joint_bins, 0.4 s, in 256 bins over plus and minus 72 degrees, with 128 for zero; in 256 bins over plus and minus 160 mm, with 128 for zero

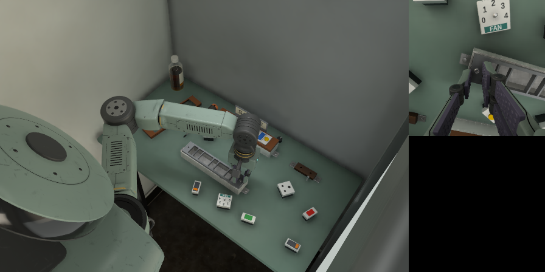R joints -55 93 87 119 86 92 98, 650 -36 60, 0 0 -100, -31 95 0, 17. Torso joints 605. Base. Camera 94 -374 1130, 45 40 -80, 65 -76 -1

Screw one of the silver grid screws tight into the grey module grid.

126 132 130 129 126 125 41 36 127 128 128 128
